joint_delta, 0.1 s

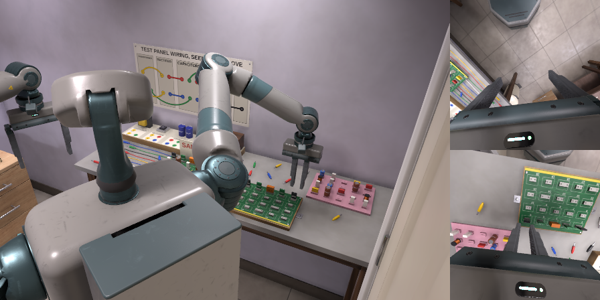R joints 111 28 100 115 81 64 104, 206 -692 87, 0 0 -100, 89 46 0, 24. L joints 104 17 -87 86 -77 97 -110, 623 29 254, 0 0 -100, 0 100 0, 128. Torso joints 647. Base. Camera -440 150 837, 68 -53 -51, -61 -80 2

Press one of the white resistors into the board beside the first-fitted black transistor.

R500545483399462524565500 L500499500500500500500500 B500500500
